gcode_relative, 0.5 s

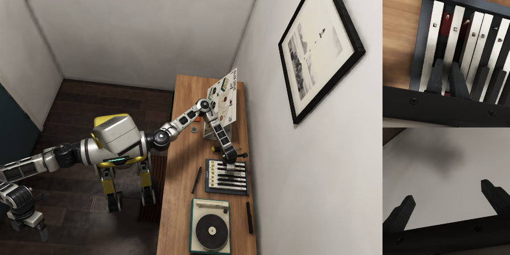R 357 -343 315, 40 -15 -91, 53 85 9, 110. L 168 629 47, 8 25 -96, 96 -29 0, 12. Base. Camera 607 116 1404, -48 21 -85, 23 97 11

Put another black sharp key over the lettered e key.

T2 G91 G1 X-0.1 Y0.0 Z4.7 A0.0 B0.0 C0.0 S27.1
